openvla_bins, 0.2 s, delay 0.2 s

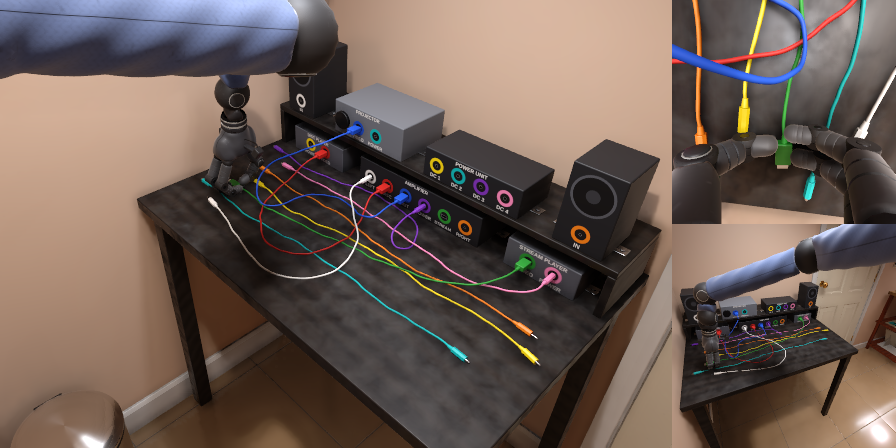R -246 -91 1410, -7 75 66, -67 45 -59, 10, tips 0 -19 157, 15 9 159, -15 18 160. Base. Camera 775, 1 -80 -60

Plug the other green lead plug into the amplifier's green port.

128 120 122 128 128 128 0 128 128 128 128 128 128 128 128 128 128 128 128
